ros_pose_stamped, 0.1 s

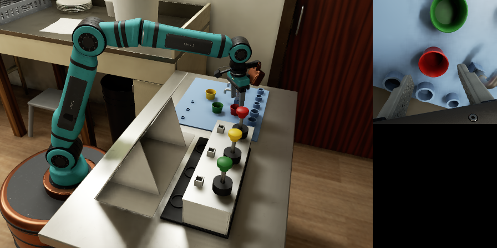R 797 254 78, 9 6 -99, -60 80 0, 65. Base. Camera 913 -887 748, -23 78 -58, 95 31 3
pose: {position: {x: 0.7969, y: 0.2544, z: 0.0784}, orientation: {x: -0.316, y: 0.947, z: 0.015, w: 0.051}}
gripper: {position: 0.0649}
base: {forward: 0.0000, left: 0.0000, turn_left: 0.000}

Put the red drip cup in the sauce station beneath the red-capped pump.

pose: {position: {x: 0.7968, y: 0.2541, z: 0.0735}, orientation: {x: -0.316, y: 0.947, z: 0.014, w: 0.051}}
